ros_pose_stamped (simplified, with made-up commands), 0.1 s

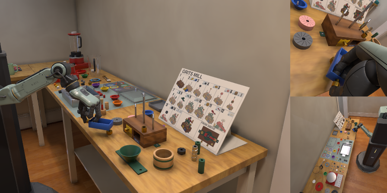R 332 393 851, -3 -6 -100, 73 68 -6, 17, tips 19 35 148, 31 72 150, 9 72 149, -14 52 68. Base. Camera 1338 45 1327, -79 52 -33, 55 84 0
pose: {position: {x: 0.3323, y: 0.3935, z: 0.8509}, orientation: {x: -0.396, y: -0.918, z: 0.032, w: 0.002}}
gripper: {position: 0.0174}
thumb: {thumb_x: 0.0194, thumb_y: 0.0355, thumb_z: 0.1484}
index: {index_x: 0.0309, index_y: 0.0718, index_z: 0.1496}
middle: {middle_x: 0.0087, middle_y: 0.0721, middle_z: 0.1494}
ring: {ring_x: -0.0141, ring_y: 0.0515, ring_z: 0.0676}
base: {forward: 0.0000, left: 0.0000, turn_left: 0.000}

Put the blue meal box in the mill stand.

pose: {position: {x: 0.3659, y: 0.3884, z: 0.8532}, orientation: {x: -0.323, y: -0.946, z: 0.036, w: 0.001}}
gripper: {position: 0.0028}
thumb: {thumb_x: 0.0223, thumb_y: 0.0592, thumb_z: 0.1407}
index: {index_x: 0.0291, index_y: 0.0613, index_z: 0.1459}
middle: {middle_x: 0.0078, middle_y: 0.0620, middle_z: 0.1451}
ring: {ring_x: -0.0141, ring_y: 0.0516, ring_z: 0.0676}
